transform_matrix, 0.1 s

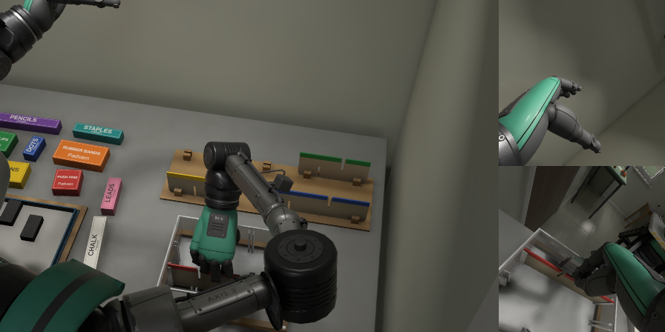R 377 -224 82, -1 -1 -100, -96 -29 1, 0, tips 15 42 124, 24 48 125, 6 50 125, -10 41 62, -21 39 57. L 500 33 556, 58 -81 12, -78 -59 -23, 96, tips 15 12 123, 21 -106 124, 4 -106 125, -13 -107 122, -28 -104 102. Camera -200 -545 1158, 58 28 -76, 45 -89 2
right matrix: 0.289 -0.957 -0.006 0.377 -0.957 -0.289 -0.006 -0.224 0.004 0.008 -1.000 0.082; gripper: 0.000; thumb: 0.015 0.042 0.124; index: 0.024 0.048 0.125; middle: 0.006 0.050 0.125; ring: -0.010 0.041 0.062; little: -0.021 0.039 0.057
left matrix: -0.256 -0.776 0.576 0.500 -0.041 -0.587 -0.808 0.033 0.966 -0.231 0.119 0.556; gripper: 0.096; thumb: 0.015 0.012 0.123; index: 0.021 -0.106 0.124; middle: 0.004 -0.106 0.125; ring: -0.013 -0.107 0.122; little: -0.028 -0.104 0.102

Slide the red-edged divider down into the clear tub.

right matrix: 0.285 -0.959 0.000 0.379 -0.958 -0.285 -0.007 -0.224 0.007 0.003 -1.000 0.080; thumb: 0.016 0.047 0.122; index: 0.023 0.045 0.124; middle: 0.006 0.048 0.124; little: -0.021 0.040 0.056
left matrix: -0.255 -0.776 0.577 0.502 -0.041 -0.587 -0.808 0.033 0.966 -0.230 0.117 0.555
